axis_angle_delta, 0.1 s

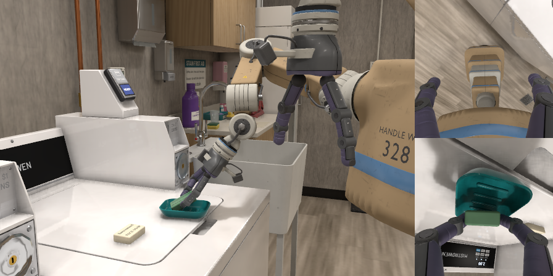R 363 -464 959, 57 -24 -78, 34 94 -5, 37, tips 0 -27 145, 0 27 146. L 347 -4 1181, 0 0 -100, 0 -100 0, 126, tips 0 75 146, 0 -74 147. Camera 691 425 1286, -40 -90 -18, -92 40 0

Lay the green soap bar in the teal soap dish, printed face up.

right position: -0.6 0.2 -1.0; rotation: 0.28 0.93 0.24 0.2; gripper: 2.1; thumb: 0.0 1.5 -0.5; index: 0.0 -2.4 -0.8
left position: 0.0 0.0 0.0; rotation: -0.61 -0.79 -0.04 0.1
